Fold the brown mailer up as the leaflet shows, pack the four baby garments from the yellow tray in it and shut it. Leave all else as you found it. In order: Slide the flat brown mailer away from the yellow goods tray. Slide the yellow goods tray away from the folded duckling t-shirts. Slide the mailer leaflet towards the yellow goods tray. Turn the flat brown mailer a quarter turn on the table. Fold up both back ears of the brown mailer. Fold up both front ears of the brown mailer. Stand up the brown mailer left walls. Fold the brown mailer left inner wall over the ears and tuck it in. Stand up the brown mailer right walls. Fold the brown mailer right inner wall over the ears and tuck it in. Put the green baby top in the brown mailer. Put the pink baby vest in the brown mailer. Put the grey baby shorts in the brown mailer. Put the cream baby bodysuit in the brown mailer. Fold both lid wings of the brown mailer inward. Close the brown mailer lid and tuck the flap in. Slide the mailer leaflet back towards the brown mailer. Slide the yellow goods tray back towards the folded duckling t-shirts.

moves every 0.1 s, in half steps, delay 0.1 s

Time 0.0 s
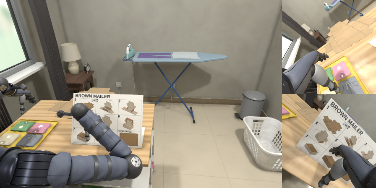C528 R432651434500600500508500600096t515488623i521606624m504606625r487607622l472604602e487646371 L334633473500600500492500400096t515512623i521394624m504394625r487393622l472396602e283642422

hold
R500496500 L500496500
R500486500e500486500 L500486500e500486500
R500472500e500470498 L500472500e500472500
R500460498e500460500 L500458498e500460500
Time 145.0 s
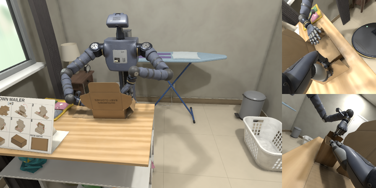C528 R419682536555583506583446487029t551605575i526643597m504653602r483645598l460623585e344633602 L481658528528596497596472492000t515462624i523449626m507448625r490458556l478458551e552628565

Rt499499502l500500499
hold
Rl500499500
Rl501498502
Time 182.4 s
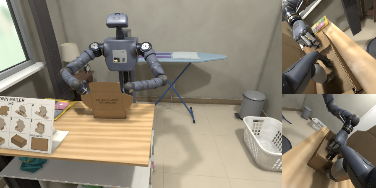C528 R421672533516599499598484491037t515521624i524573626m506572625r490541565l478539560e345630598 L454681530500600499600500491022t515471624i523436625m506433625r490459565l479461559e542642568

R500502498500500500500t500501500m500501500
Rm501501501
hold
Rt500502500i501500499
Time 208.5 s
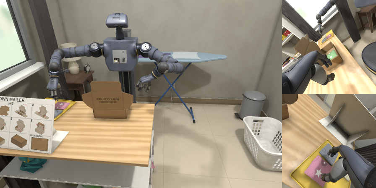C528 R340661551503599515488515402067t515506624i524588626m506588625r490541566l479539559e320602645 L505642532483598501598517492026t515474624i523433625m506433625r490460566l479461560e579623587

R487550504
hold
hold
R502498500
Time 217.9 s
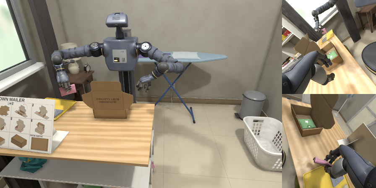C528 R366643550498599513551512415010t514531623i525555625m504556625r490543556l478542551e321604634 L505643532483598501598517492026t515474624i523433625m506433625r490460566l479461560e579622588

R548500483495462497500
R548498483495462497500
R549498481497464496500
R550500483497464496500e515512450
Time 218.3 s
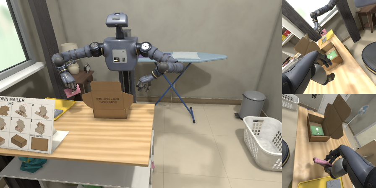C528 R377643546497600509574508433010t514531623i525555625m504556625r490543556l478542551e324609624 L505642532483598501598517492026t515474624i523433625m506433625r490460566l479461560e579622588

R550500483495464497500t506528489i494481491m501484491
R550500483495464497500
R554500482495462497500
R559500479495462497500m504484491
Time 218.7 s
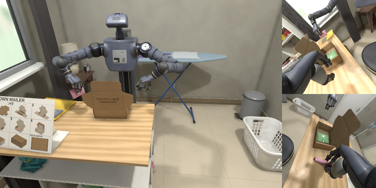C528 R388643542498600505589504456010t515531623i523556626m501554624r490543556l478542551e329612613 L505642532483598501598517492026t515474624i523433625m506433625r490460566l479461560e579623587

R567500476495464497500
R577502474495466497500t503528489m502485491
R586504472497468496500m498488493
R596504470497476496500m497489494
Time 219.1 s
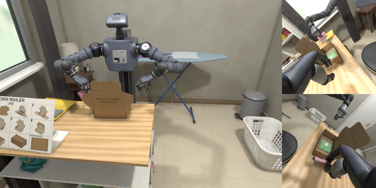C528 R403644537499600501598501481010t516530624i523555626m509555625r490543556l478542551e339616598 L505642532483598501598517492026t515474624i523433625m506433625r490460566l479461560e579623587

R602506469498486498500e559504434
R601514471498494500500m498487493
R593526473
R566556482500500498500
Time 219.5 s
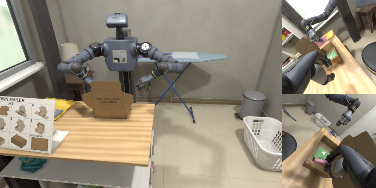C528 R425646530500600500600500491010t515531623i523556626m507556625r490543556l478542551e352617585 L505642532483598501598517492026t515474624i523433625m506433625r490460566l479461560e579623587

R533584492
R510586498
R502570500
R508548501498500498500
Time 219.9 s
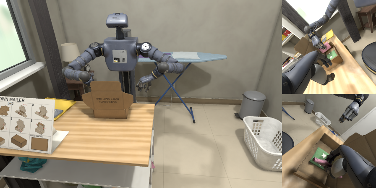C528 R432663528500600501600500491010t515531623i523556626m507556625r490543556l478542551e356626585 L504642532483598501598517492026t515474624i523433625m506433625r490460566l479461560e579623587

R516532499499500496500
R520520498499500492500
R520514498498500488500
R520514498499500482500e502518510
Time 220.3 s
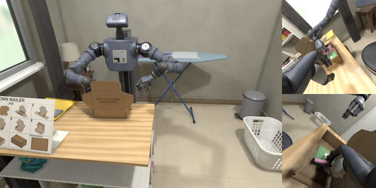C528 R436669528505600500600495491010t515531623i523556626m507556625r490543556l478542551e358630586 L505643532483598501598517492026t515474624i523433625m506433625r490460566l479461560e579623587

R518516501498500478500
R512522500498500476500t502527490i497481491m499486492
R508526501499500474500
R502526502500500476500
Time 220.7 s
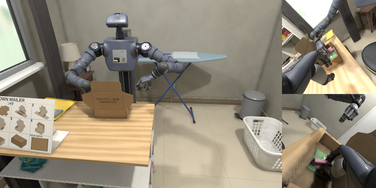C528 R441671527522598498597478492008t515532623i520556625m509556625r490543556l478542551e359636590 L505642532483598501598517492026t515474624i523433625m506433625r490460566l479461560e579623587

R500514500498500478500i501483492m496487493
R500516500497500486500
hold
Ri495480491m499484491
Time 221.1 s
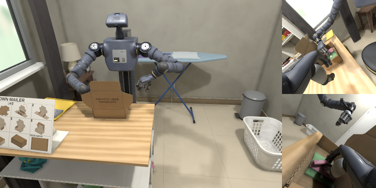C528 R441672527534594497594466492010t515531623i524556626m506557625r490543556l478542551e358639592 L504642532483598501598517492026t515474624i523433625m506433625r490460566l479461560e579623587

hold
Rt501521493i495485493m501487493
R504518501t500507498i498495498m501496498
R507518503t500499500i500501500m500501500
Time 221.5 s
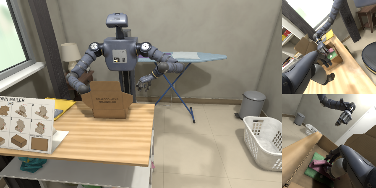C528 R441672527534594496594466492010t516531623i526556626m505556625r490543556l478542551e358639592 L504642532483598501598517492026t515474624i523433625m506433625r490460566l479461560e579623587

R505516503t500498500i500501500m499501500
R504516501t500497500i500501499m499501499
R502514502t500496500i500501499m499501499
R502510502t500486501i500512499m500511498r500500503l501498503
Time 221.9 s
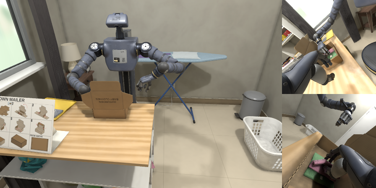C528 R442673527534594497594466492017t516530623i527562627m505562627r490543556l478542551e359640592 L505642532483598501598517492026t515474624i523433625m506433625r490460566l479461560e579623587

Rt500475501i498522498m501520498r500499504l500499503
R500500502502500500500t500465500i498523499m501521499r500498507l500499504
Rt499463499i498516500m501516500r500499504l500499502
R498508500t500466497i499507500r500501503l501498504
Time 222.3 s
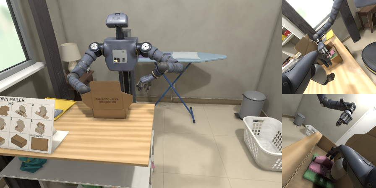C528 R443672527535594497593465492054t516514624i525584625m505582625r490541562l478541555e359640592 L505642532483598501598517492026t515474624i523433625m506433625r490460566l479461560e579623587

R496512501r500500502
R500496498t500507501r500500502l501499503
R502492500t499516503
R504492501499500504500t499517502r500499501l500500502
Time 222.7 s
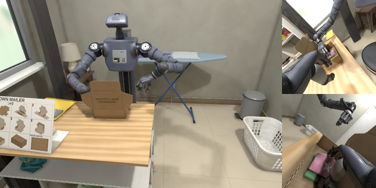C528 R443674527534594498594466491085t516488622i524588625m506588625r490541564l479539558e359640592 L504643532483598501598517492026t515474624i523433625m506433625r490460566l479461560e579623587

R504490501500500512500t500510501r500499501
R506484499501500516500
R508476499502500522500r500500501
R508468499503500526500
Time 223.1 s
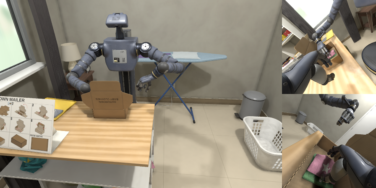C528 R444671527525597498596475491068t515505624i524588625m506588625r490540566l478539560e360635588 L504642532483598501598517492026t515474624i523433625m506433625r490460566l479461560e579623587

R508458499502500522500
R508452501501500518500e507454470
R506448501501500516500
R498450502503500514500
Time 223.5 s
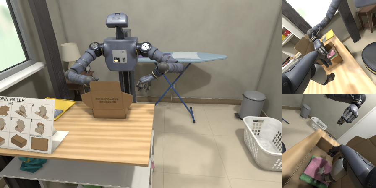C528 R445663527511599499599489491068t515506624i524588625m506588625r490540566l478539560e361628583 L505642532483598501598517492026t515474624i523433625m506433625r490460566l479461560e579623587

R461460509502500510500
R418472519
R396478523500500502500
R394480523500500502500
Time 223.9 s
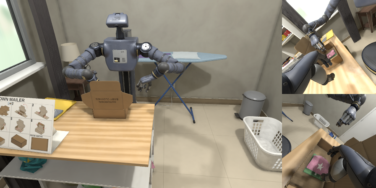C528 R433653530503600500600497491068t515506624i524588625m506588625r490540566l478539560e352621586 L505643532483598501598517492026t515474624i523433625m506433625r490460566l479461560e579623587

R398480523501502504500e438480550
R400482520503506504500e441480554
R399486514503514504500e447482554
R400492508503524504500e451482556
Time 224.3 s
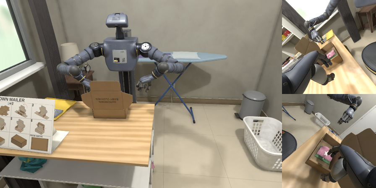C528 R410649534501600500599499487068t515506624i524588625m506588625r490540566l478539560e339617598 L505643532483598501598517492026t515474624i523433625m506433625r490460566l479461560e579623587

R409496502505532503500
R422500498505536503500
R434502494503536504500
R442504492503536504500
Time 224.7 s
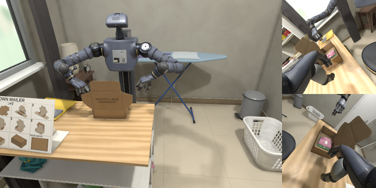C528 R393649535499600503594502467068t515506624i524588625m506588625r490540566l478539560e333615606 L504642532483598501598517492026t515474624i523433625m506433625r490460566l479461560e579623587

R446506492502538502500
R448506491502538502500
R449506489503536504500
R449506489503536504500
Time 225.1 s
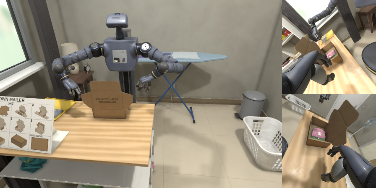C528 R381650533499600505581504442068t515506624i524588625m506588625r490540566l478539560e329613614 L505642532483598501598517492026t515474624i523433625m506433625r490460566l479461560e579623587

R450506491502538502500
R450506491502538502500
R450506491503536504500
R450506491505536503500
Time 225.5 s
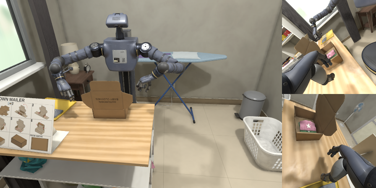C528 R368651531499600508559507419068t515506624i524588625m506588625r490540566l478539560e326611619 L505642532483598501598517492026t515474624i523433625m506433625r490460566l479461560e579623587

R449506489503536504500
R449506489503536504500e494488511
R450506491502538502500
R450506491502538502500
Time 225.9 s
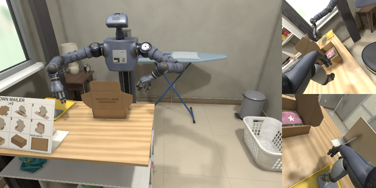C528 R357653528500599511534510407068t515506624i524588625m506588625r490540566l478539560e325609621 L505642532483598501598517492026t515474624i523433625m506433625r490460566l479461560e579623587

R450508491503536504500
R450508491503536504500
R450508491503536504500
R450512491505536503500
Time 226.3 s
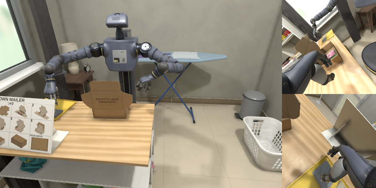C528 R346654526502599513506513401068t515506624i524588625m506588625r490540566l478539560e325609622 L505642532483598501598517492026t515474624i523433625m506433625r490460566l479461560e579623587

R450516491505538503500
R452524491502536502500
R462550493500528502500
R475568496500518502500
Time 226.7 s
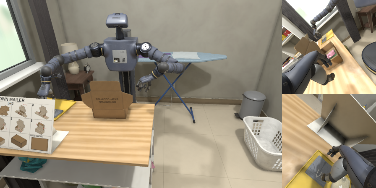C528 R335659524504599515479515403068t515506624i524588625m506588625r490540566l478539560e326611620 L505642532483598501598517492026t515474624i523433625m506433625r490460566l479461560e579623587

R487548498500510502500
R496518499
hold
hold
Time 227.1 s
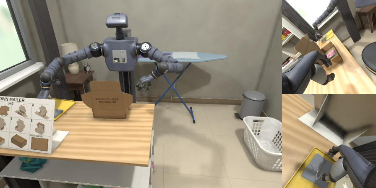C528 R332668524505599515473516405068t515506624i524588625m506588625r490540566l478539560e326613620 L504642532483598501598517492026t515474624i523433625m506433625r490460566l479461560e579623587

hold
hold
R499530504506504499500
R497558507509506496500
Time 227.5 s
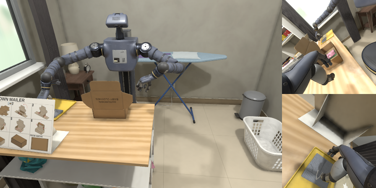C528 R332670524505599516472517406068t515506624i524588625m506588625r490540566l478539560e327614619 L505642532483598501598517492026t515474624i523433625m506433625r490460566l479461560e579623587

R499556504508504497500
R498534502
R501518504e499496504
R504508509e497496505
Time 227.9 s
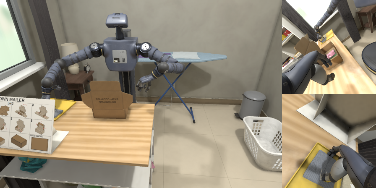C528 R332679525507598519470520407068t515506624i524588625m506588625r490540566l478539560e328616618 L504642532483598501598517492026t515474624i523433625m506433625r490460566l479461560e579623587

R504504513i500499500e496498511
R505504515
R502496510i499499501m501499501
R501484504
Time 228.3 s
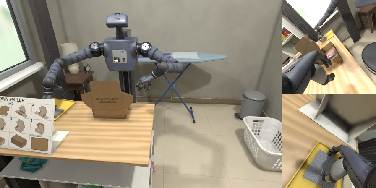C528 R333679528506598519470520407068t515506624i524588625m506588625r490540566l478539560e327615621 L505642532483598501598517492026t515474624i523433625m506433625r490460566l479461560e579623587

R501466504
R503456508
R501470508
R501490504
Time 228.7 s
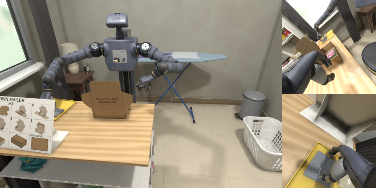C528 R333672529506598519470520407067t515506624i523588626m507588626r490540566l478539560e326614622 L505642532483598501598517492026t515474624i523433625m506433625r490460566l479461560e579623587

hold
hold
R500514502498500500500
R501528506496498503500
